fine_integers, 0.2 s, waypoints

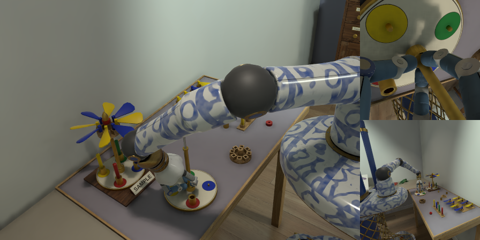R 398 287 38, -9 -50 -86, -17 -85 50, 9, tips 0 -12 140, 12 3 145, -10 8 147. Base. Camera -123 721 761, 62 -52 -59, -69 -71 -10
39785,28722,3826,26040,-2474,-550,893,0,-1236,14039,1169,314,14508,-980,844,14681,0,0,0

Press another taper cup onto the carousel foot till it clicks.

39661,28553,3902,25986,-2095,-582,2764,0,464,13239,-2031,-1186,11809,2120,-1256,11681,-4,1,0
